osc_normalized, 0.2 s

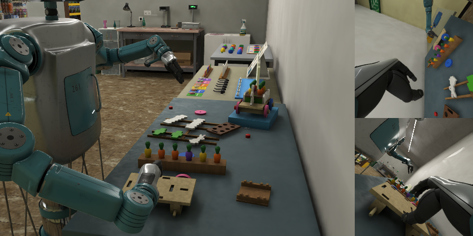R 427 -232 925, 1 71 -70, 1 70 71, 59, tips 15 10 124, 24 84 126, 6 84 126. L 393 363 1088, 57 -16 -81, -29 88 -38, 16, tips 15 -25 124, 15 -69 126, 7 -43 74. Base. Camera 643 -1042 1403, -18 93 -32, 98 19 0

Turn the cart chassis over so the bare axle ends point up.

[-0.002, 0.011, -0.032, 0.000, 0.000, 0.000, -0.25, 0.000, 0.000, 0.000, 0.000, 0.000, 0.000, 0.000, 0.000, 0.000, 0.000, 0.000, 0.000, 0.000, 0.000, 0.000, 0.66, 0.000, 0.000, 0.000, 0.000, 0.000, 0.000, 0.000, 0.000, 0.000, 0.000, 0.000, 0.000]
